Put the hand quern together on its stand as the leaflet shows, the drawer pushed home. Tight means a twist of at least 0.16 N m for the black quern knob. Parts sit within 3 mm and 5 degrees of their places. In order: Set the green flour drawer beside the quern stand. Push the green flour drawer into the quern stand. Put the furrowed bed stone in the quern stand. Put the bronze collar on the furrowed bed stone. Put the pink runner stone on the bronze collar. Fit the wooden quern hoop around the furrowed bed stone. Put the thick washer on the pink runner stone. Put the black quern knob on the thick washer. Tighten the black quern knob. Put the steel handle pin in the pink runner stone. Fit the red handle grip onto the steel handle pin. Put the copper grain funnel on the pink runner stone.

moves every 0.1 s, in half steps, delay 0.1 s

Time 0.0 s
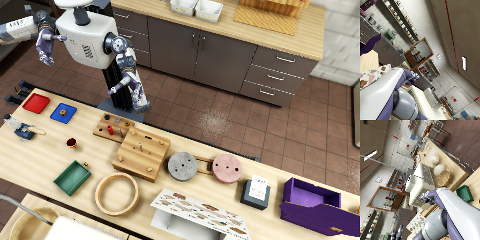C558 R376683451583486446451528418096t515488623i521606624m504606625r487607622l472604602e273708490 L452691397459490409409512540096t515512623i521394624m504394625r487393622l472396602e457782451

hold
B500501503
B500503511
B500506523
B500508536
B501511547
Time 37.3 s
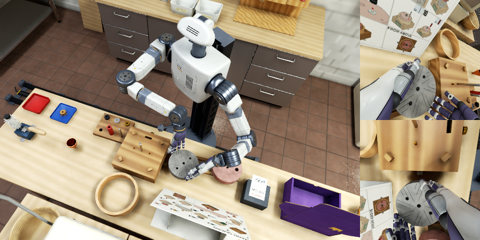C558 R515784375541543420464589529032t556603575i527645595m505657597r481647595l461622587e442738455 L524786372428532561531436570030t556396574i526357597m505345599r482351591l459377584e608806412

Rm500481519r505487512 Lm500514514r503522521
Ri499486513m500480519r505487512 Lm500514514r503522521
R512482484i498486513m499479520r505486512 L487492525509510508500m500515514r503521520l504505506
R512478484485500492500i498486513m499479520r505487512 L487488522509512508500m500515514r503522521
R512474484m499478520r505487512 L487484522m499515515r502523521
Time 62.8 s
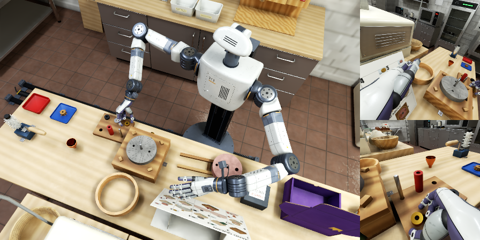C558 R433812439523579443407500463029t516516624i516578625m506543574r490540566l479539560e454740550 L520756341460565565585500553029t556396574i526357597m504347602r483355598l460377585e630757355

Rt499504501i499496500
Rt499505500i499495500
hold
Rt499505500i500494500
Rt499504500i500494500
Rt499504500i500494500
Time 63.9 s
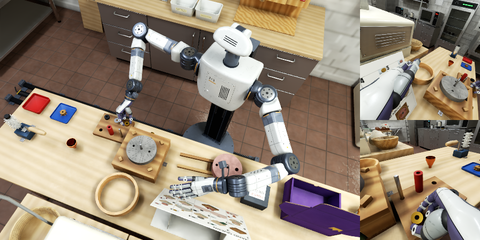C558 R433811439523579443407500463014t516526625i515566627m506543574r490540566l479539560e454740550 L520756341460565565585500553029t556396574i526357597m504347602r483355598l460377585e630757355

Rt500508498i501490497m500500498r500500498l500500498
Rt501512496i502487495m500500497r500500497
R501488499m500500497r500500497l501500497
R502466496t500513497i502488497m500500497r500500497
R511442477501498510500t500510498i501492498m500500497r500500497l501501497
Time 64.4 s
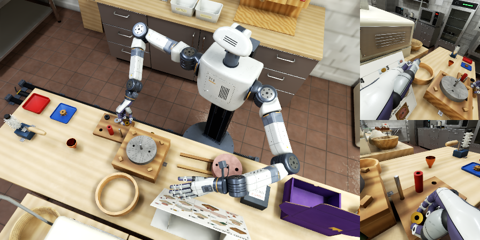C558 R433809438523579443407500463012t515526624i516564625m506543571r490540563l479539557e455740551 L520756341460565565585500553029t556396574i526357597m504347602r483355598l460377585e630757355

R523426453503494519500t500507499i500494499m500500497r500500497
R532424439503492521500t501507499i500492498m500500497r500500497l500500498
R532430439502494517500t502509499i501491498m500500497l500500498
R525448456501496513500t502510498i501490497m500500497r500501498
R519462470t502511497i502489497m500500497r500501498l500501498
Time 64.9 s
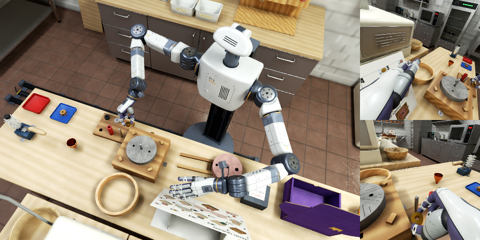C558 R440792426513583445410487458013t515527625i515565626m506544566r491540559l479540553e450739544 L520756341460565565585500553029t556396574i526357597m504347602r483355598l460377585e630757355

R516470475500498506500t502512497i502488497m500501498
R519466470500498506500t502513497i502487497m500501498r499501498
R528450456498498507500i502487496l500501499
R539436441498498507500
R548430431498498507500e464480417 Le500500500
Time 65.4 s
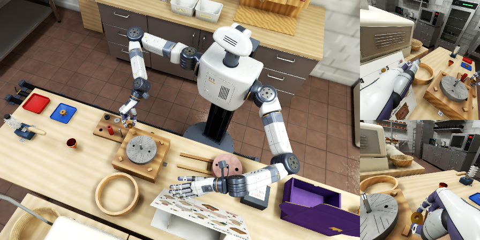C558 R446781417510583445411482457013t516527625i515564626m506545563r490542557l478542552e445739535 L520756341460565565585500553029t556396574i526357597m504347602r483355598l460377585e630757355

R552430427497498503500r500501499l500500499e466472407
R555434424496500498500
R555440424496502493500
R543464422498508480500
R524496422499512466500
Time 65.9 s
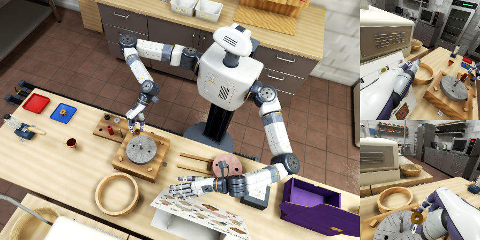C558 R459766397513581443410485459013t516527625i516564626m506545563r490542556l478542551e438732509 L520756341460565565585500553029t556396574i526357597m504347602r483355598l460377585e630757355

R509524444500510467500
R499536474501504483500e498502477
R496530496500500494500t501511497i501490497r500501500e500506494
R499512501499500499500t501507498i500493498e500504500
Rt501506499i500494499r500500501l501500501
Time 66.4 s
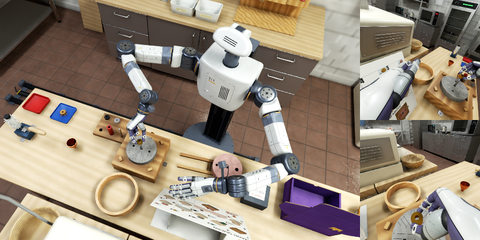C558 R460771390523579442407500463013t516527624i515565626m506545563r490543556l478542551e437732502 L520756341460565565585500553029t556396574i526357597m504347602r483355598l460377585e630757355

Rm500500502r500499502l501499502
Rr500499502
R500502500i501493498m500500503r500499502l500499502
R500506503
R501508501
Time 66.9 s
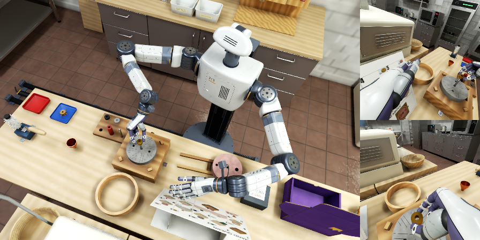C558 R460772390523578442407500463013t516526625i515565626m506544566r490542559l478540553e437733502 L520756341460565565585500553029t556396574i526357597m504347602r483355598l460377585e630757355

R500510500
R500510500
R500512500
R500508500
hold
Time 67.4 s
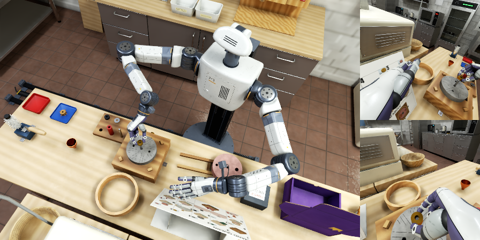C558 R460775390523578442407500463013t516526625i515565626m506544566r490542559l478540553e437734502 L520756341460565565585500553029t556396574i526357597m504347602r483355598l460377585e630757355

hold
R500512500
R500528500
R500542500
R500546500
R500546500
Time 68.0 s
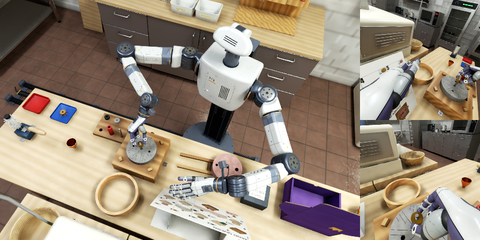C558 R460781389523578442407500463013t516526625i515565626m506544566r490542559l478540553e437737501 L520756341460565565585500553029t556396574i526357597m504347602r483355598l460377585e630757355

R501542501
R501534501e500508494
R500524500
hold
R500504500
